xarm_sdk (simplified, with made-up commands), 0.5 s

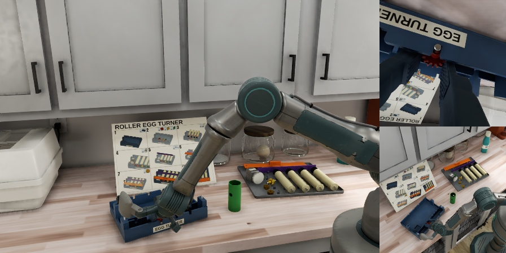R 611 437 54, 77 -5 -64, 6 100 0, 33. Base. Camera -284 816 648, 83 -50 -26, -52 -85 -2
arm.set_servo_cartesian([610.9, 437.1, 54.0, -179.7, 50.2, 176.7])
arm.set_gripper_position(308)
base.move(0.0, 0.0, 0.0)

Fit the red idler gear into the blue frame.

arm.set_servo_cartesian([611.4, 437.4, 62.4, -179.9, 50.3, 176.5])
arm.set_gripper_position(309)
base.move(0.1, -0.1, 0.0)
